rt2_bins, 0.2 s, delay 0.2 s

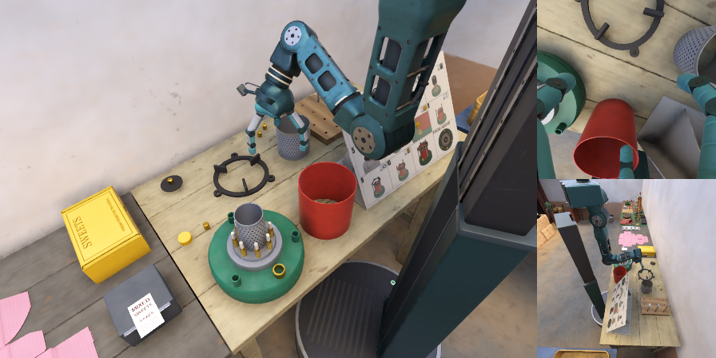R 334 -93 193, 0 1 -100, -63 -77 -1, 129, tips 0 -73 153, 63 36 153, -63 36 153. Base. Camera 85 491 707, 31 -62 -72, -93 -36 -9

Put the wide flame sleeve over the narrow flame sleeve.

0 133 86 116 129 128 123 32 128 128 128 128 128 128 128 128 128 128 128 128
